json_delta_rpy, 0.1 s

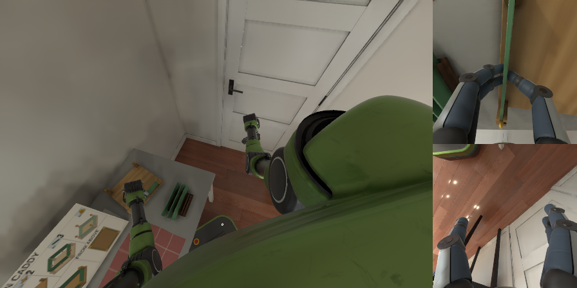R 443 -516 912, 0 0 -100, 100 0 0, 126, tips 0 -75 146, 12 74 147, -12 74 147. L 513 242 858, -8 -3 -100, 88 46 -9, 0, tips 0 10 145, 12 -7 146, -12 -7 146. Base. Camera 94 -36 1799, 47 -27 -84, -50 -87 0

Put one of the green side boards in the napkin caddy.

{"left": {"position": {"x": -0.1, "y": -0.1, "z": -0.5}, "thumb": {"thumb_x": 0.0, "thumb_y": 6.5, "thumb_z": 2.5}, "index": {"index_x": 0.0, "index_y": -5.2, "index_z": 2.5}, "middle": {"middle_x": 0.0, "middle_y": -4.7, "middle_z": 2.1}}}
